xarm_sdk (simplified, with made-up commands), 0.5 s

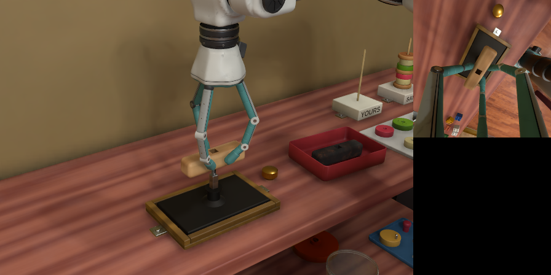R 476 99 110, 2 0 -100, -100 7 -2, 32, tips 0 -29 199, 16 11 198, -16 11 198. Camera -106 564 526, 71 -54 -45, -61 -79 0
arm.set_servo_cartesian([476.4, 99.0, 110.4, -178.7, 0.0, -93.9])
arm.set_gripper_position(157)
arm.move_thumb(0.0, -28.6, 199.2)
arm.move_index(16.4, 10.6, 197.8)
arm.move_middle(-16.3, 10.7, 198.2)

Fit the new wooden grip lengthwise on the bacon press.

arm.set_servo_cartesian([476.5, 98.8, 96.6, -178.7, 0.0, -94.0])
arm.set_gripper_position(83)
arm.move_thumb(0.0, -12.8, 195.3)
arm.move_index(15.2, -0.1, 195.8)
arm.move_middle(-13.9, -1.9, 195.9)
